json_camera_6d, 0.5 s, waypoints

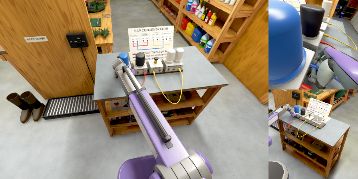R -50 -118 1011, -26 29 92, 96 1 26, 0, tips 15 36 105, 19 58 102, 7 32 69, -7 29 63, -17 31 56. Base. Camera 1583, 0 -65 -76
{"arm": {"position": [-0.050, -0.118, 1.011], "rotation": [-0.071, -0.956, 0.286, 0.964, 0.008, 0.265], "gripper": 0.000, "thumb": [0.015, 0.036, 0.105], "index": [0.019, 0.058, 0.102], "middle": [0.007, 0.032, 0.069], "ring": [-0.007, 0.029, 0.063], "little": [-0.017, 0.031, 0.056]}, "base": [0.000, 0.000, 0.000]}

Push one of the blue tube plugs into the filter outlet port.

{"arm": {"position": [-0.054, -0.126, 1.016], "rotation": [-0.077, -0.955, 0.285, 0.963, 0.002, 0.269], "gripper": 0.000, "thumb": [0.019, 0.053, 0.093], "index": [0.023, 0.040, 0.090], "middle": [0.007, 0.033, 0.069], "ring": [-0.008, 0.029, 0.062], "little": [-0.017, 0.031, 0.057]}, "base": [0.000, 0.000, 0.000]}
